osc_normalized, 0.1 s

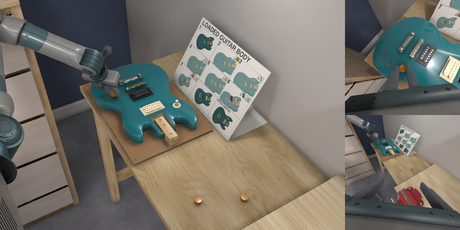R 551 -69 369, 14 73 -67, 98 -21 -3, 128. L 295 746 85, 15 44 -89, 94 -33 0, 24. Base. Camera 491 -440 1101, 2 72 -70, 100 -4 -1

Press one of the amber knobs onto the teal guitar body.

[0.000, 0.000, 0.000, 0.000, 0.000, 0.000, -1.00, 0.001, 0.001, -0.019, 0.000, 0.000, 0.000, 0.78, 0.000, 0.000, 0.000]
